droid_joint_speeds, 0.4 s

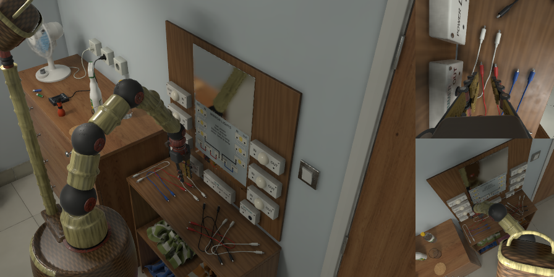R joints -17 25 35 87 -8 28 103, 603 161 64, 9 -4 -99, -98 -20 -8, 30. Torso joints 236. Base. Camera -300 -1181 1513, 49 63 -60, 79 -62 0

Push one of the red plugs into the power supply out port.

[0.01, 0.04, -0.01, -0.03, 0.04, 0.00, -0.07, 0.84, 0.000, 0.000, 0.000, 0.000]
